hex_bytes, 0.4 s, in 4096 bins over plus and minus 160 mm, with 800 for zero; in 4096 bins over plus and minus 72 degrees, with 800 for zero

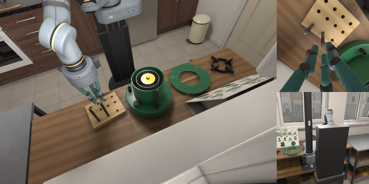R -222 483 317, 1 100 -1, -37 1 93, 22. Base. Camera 687, -7 82 57, 100 9 0

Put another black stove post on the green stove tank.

7F580691B7F38027F4D46800800800
